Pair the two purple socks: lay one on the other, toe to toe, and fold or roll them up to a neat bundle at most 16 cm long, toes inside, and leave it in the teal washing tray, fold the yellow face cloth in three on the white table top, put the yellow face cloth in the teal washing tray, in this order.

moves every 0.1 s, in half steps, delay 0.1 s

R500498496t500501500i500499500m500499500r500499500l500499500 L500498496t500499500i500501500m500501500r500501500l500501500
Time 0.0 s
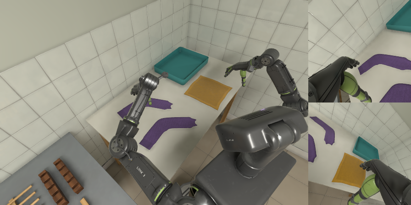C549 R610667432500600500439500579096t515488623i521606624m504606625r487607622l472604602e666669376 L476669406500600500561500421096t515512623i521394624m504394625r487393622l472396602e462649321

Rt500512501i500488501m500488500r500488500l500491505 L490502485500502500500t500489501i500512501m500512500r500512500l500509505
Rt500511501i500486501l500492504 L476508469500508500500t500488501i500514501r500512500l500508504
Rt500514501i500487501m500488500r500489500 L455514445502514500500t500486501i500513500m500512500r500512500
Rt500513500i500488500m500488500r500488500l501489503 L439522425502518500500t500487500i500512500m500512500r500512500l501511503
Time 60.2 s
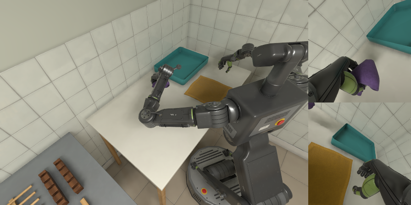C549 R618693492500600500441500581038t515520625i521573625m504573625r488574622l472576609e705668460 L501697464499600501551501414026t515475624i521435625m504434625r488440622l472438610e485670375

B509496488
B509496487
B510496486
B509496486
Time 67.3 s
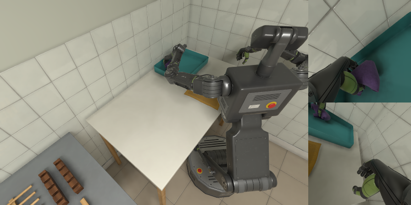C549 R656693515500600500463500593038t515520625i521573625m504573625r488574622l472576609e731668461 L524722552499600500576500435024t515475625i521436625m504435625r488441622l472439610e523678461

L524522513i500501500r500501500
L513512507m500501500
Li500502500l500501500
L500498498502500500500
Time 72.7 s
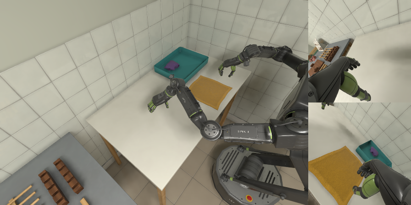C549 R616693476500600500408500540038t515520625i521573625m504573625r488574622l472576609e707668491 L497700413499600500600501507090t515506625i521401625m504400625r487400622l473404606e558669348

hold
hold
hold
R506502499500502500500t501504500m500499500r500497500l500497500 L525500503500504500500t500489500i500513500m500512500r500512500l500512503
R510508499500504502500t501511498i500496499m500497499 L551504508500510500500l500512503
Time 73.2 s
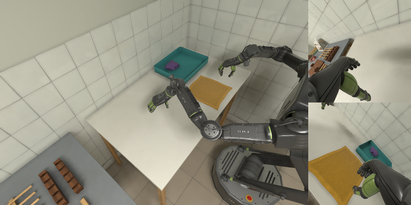C549 R616693476500600500409500541037t515521625i521573625m504573625r488574622l472575609e707668491 L498700414499600500600501506085t515503625i521404625m504403625r488403622l473407608e558670348

R516514500500506502500t500504500i500499500m500499500 L578510513500516502500t500490499i500512500m500512500r500512500l499513501
R518518500502506502500t501509498i500495499m500497499 L595512517500520502500t500491499i500512500m500512500r500512500l499506499
R518522502502508502500t500499500i500501500m500499500 L605512520500522500500t500490500i500512500m500512500r500512500
R518522502500508502500t500496501i500499501 L607512519500522500500t500488500i500512500m500512500r500512500l500506499
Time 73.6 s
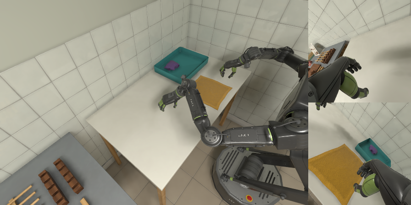C549 R619697476499600501411498545025t516530623i521570624m504570625r488571622l472573609e711670491 L517703417498600500600503493053t515489624i521422625m504420625r488420622l473422610e559676342

R520522500500508500500t499493501 L607514519500522500500t500489500i500505500m500505500r500505500l500503500e507520493
R520520502502508502500 L607514519500522500500t500491500i500504500m500505500r500505500l500504500
R518520500500508502500 L605512520500522500500t500499500m500501500
R518520500500506502500 L607512521500524500500t501495499i500506499m500504499
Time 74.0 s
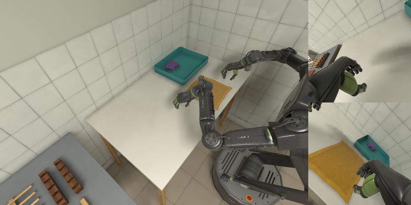C549 R622701477498600502413497550032t515523624i521570626m504571625r488571622l472573609e715671490 L537706421497600501598504479036t515479624i521428625m504427625r488427622l473426609e560680341

R518522502502506502500 L607512521500524500500t500498500i500501500m500501500
R518522502502508502500 L607512519500522500500t500492499i500503500m500502500
R518522500500508500500 L607512519500522500500t500499500i500499500m500500501e513518529
R518520500500508500500 L605512520500522502500t500501500i500498500m500501500e516518532
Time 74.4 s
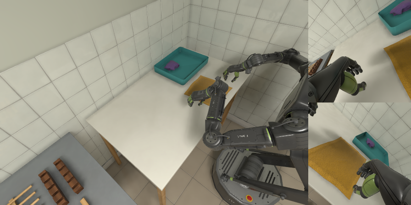C549 R626706478497600503416496554032t515523624i521570626m504571625r488571622l472573609e720672489 L560709426496600502593504462028t515474624i521432625m504429625r488429622l473427609e563685345

R518520500502508502500 L605514520502522502500e521518538
R518520500502508502500 L605514520502522500500
R518520500502508502500 L603514518500522500500
R518520500502508502500 L601514518500522500500
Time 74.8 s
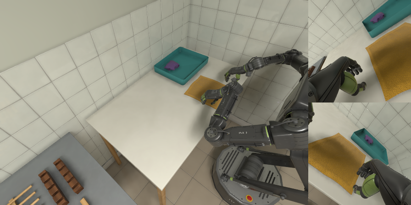C549 R630712478496600504420494560032t515523624i521570626m504571625r488571622l472573609e725673487 L585713431495600503584506446031t515476624i521430625m504430625r488429622l473427609e569690355

R514516500 L580512515500518500500
R510510499500504500500 L557508509500512500500
R504504498 L529504503
hold
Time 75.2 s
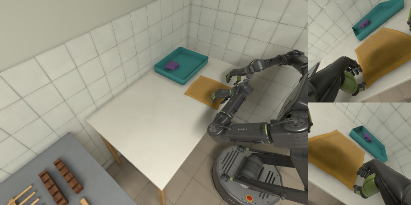C549 R633715478495600504422494562032t515523624i521570626m504571625r488571622l472573609e727674486 L598715434495600503578506438031t515476624i521430625m504430625r488429622l473427609e573693361

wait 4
R500496498
hold
hold
R500498496
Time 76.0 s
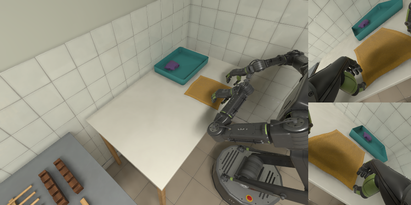C549 R632715478495600504422494562032t515523624i521570626m504571625r488571622l472573609e727674486 L598715434495600503579506438031t515476624i521430625m504430625r488429622l473427609e573693361

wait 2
R503518496 L502518498
R505538495 L502538498e500510486
R506544497 L500546498
R504538498 L500540500502500500500
